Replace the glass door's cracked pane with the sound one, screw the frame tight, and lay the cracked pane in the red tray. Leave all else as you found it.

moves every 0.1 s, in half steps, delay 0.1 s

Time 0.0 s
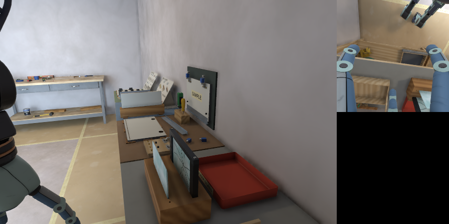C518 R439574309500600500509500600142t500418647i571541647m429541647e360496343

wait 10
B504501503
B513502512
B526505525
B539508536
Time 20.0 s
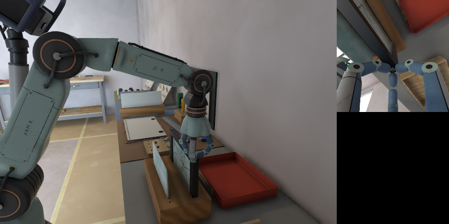C518 R520586392500600500561500420012t500486633i513507633m488507632e438504370

R500500500499610502500
R500500500498610499500
R500500500498612499500
R500500500500610500500t500505500i495498500m504498500
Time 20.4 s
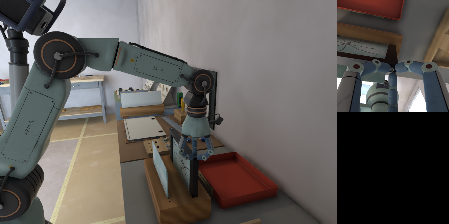C518 R520586392499600500482500402012t500486633i513507633m488507632e438504371

R500500500500610500500
R500500500499606502500t500505500i495498500m504497500
R500500500499566502500t500499500i495497500m504497500
Rt500500499i500499500m500499500
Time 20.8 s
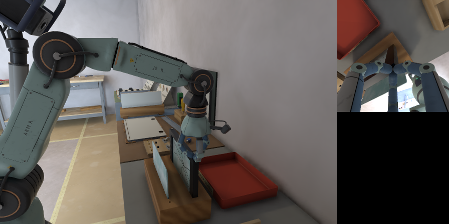C518 R520586392499600501416500446004t500490633i509505633m491506633e438504370

R500502500498502499500t500503498i497498497m503498497
Rt500505497i496498496m504498496
R500502500500500500500t500504498
hold
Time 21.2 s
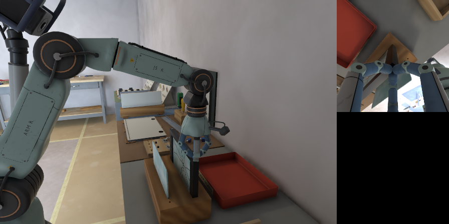C518 R520586392500600500411500454003t500490632i508504632m491505632e438504371

R500502500500492500500m505497496
R500502500500454500500t500504498i495497497m506496496
R500502500500412500500
R500502500502392501500t500505497i494496496m507495495
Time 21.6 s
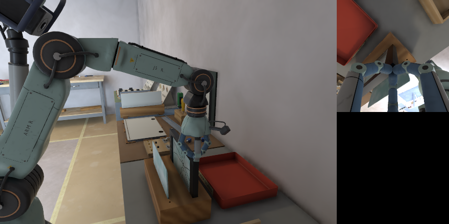C518 R520586392500600500418500442003t500490632i508504632m491505632e438504371

R500502500502386501500
R500502500501388498500
R500502500501386498500
R500502500502388501500
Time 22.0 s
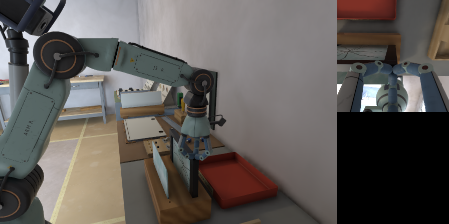C518 R520586392500600500486500401003t500490632i507504632m491505633e438504371

R500502500502386501500
R500502500500388500500
R500502500500388500500
R501502498500386500500
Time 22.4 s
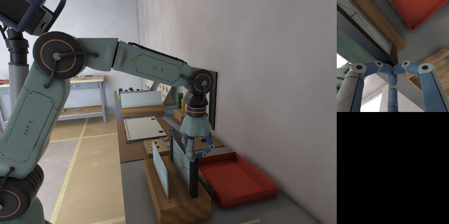C518 R520586392500600500564500423003t500490632i507504632m491505633e438504371

R501502498502386501500
R501502498502388501500
R501502498503386499500
R501502498501388498500
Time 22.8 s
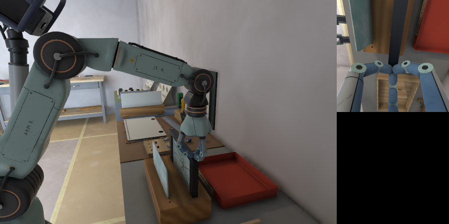C518 R520586392499600500600501496003t500490633i508504632m492505632e439504371

R499502497500388500500
R501502498500388500500
R501502496500388500500
R501502496500386500500
